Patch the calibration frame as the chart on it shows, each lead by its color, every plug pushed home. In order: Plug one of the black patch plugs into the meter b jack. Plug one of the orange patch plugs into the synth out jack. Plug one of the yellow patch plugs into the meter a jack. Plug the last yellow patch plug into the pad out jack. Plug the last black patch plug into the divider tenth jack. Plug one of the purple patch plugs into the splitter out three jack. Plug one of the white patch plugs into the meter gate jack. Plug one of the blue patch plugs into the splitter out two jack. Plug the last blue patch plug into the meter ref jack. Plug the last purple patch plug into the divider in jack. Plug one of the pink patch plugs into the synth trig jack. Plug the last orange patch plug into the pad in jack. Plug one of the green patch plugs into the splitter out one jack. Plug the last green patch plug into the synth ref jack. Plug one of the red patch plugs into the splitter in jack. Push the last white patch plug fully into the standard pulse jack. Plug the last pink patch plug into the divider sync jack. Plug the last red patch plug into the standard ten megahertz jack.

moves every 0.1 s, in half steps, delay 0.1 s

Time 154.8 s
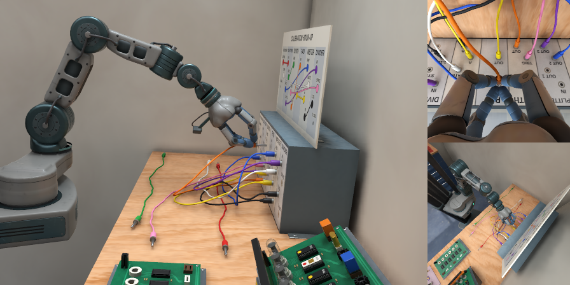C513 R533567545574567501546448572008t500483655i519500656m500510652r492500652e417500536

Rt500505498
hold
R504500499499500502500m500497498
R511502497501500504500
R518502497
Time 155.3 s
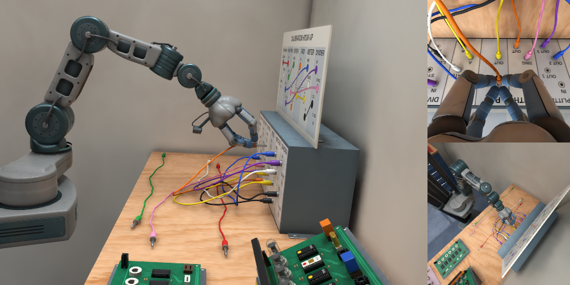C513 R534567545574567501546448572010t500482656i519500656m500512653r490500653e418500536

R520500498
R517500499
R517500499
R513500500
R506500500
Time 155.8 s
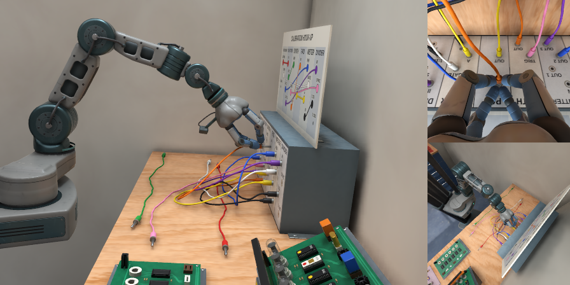C513 R539568544573568501547448572011t500482656i519500656m500512653r490500653e422501536

hold
hold
hold
R502500501
R506500500t500509495i483500491m500491495r508500495
R511500499501498498500t500511495i481500490m500489494r510500494
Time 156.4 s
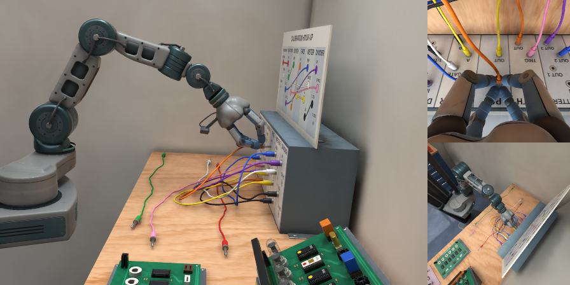C513 R539568545573568501547448572011t500482656i519500656m500512653r490500653e423501536

R516500501499498496500t500512494i479500488m500487492r512500492
R519500500499500491500t500515491i474500484m500484489r515500489
R521500500500500487500t500518490i470500481m500480486r519500486
R521498500500500485500t500520488i467500477m500477483r522500483
R525500499500500485500t500522486i463500473m500474479r525500480
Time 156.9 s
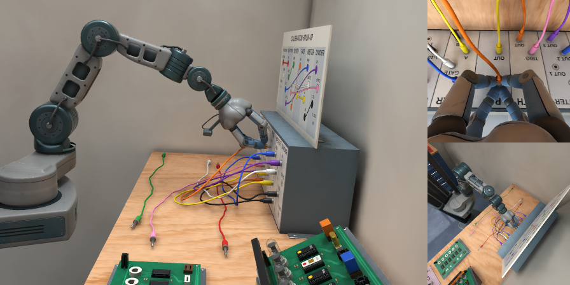C513 R541568545576565502544447572007t500483655i518500656m500510652r492500651e424502536

R530500499502500486500t500525484i460500469m500470476r528500476
R527500500501500490500m500471476
R519498500
hold
hold
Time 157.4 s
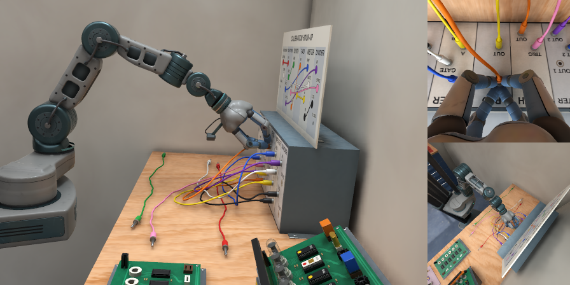C513 R544568545580559502540443572006t500484654i518500655m500509651r493500651e426503536

R511500499t500521487i464500474m500474480r524500481
R506500500t500509495i479500488m500489493r509500494
R502500499t500495502i500500499m500509503r489500504
R499498498t500490504i508500502m500516506r481500507
R486494498t500490504i508500502m500515505r483500506
R471490499t500491503i508500502m500515505r486500505
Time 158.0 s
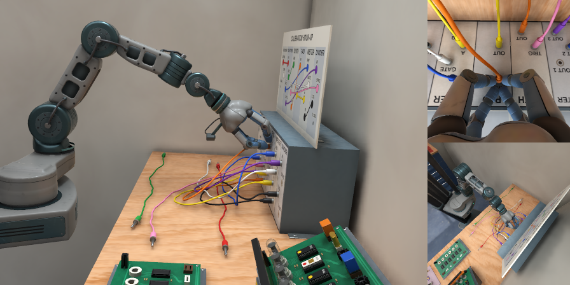C513 R544567545581558502539443572015t500480656i521500656m500514653r486500653e424502536

R453482502t500497500i504500501m500511503r489500503
R437480508t500500499i501500500m500503501r496500501
R422476516t500502499i499500500m500499500r499500500
R411476525499496502500r502500500
R401478537499490504500i499500500
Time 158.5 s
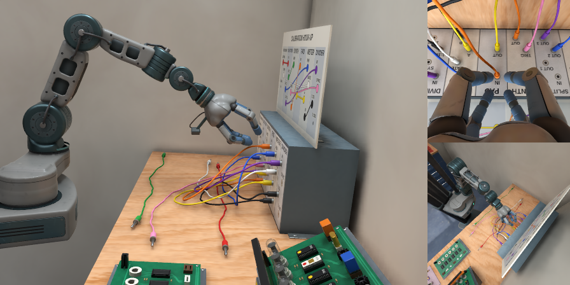C513 R530563546582558502539442572035t500473657i528500658m500528658r472500658e411498536

R400484547500484506500
R403492558500476506500
R409500566498468506500
R413506574498462508500
R420510578498458508500
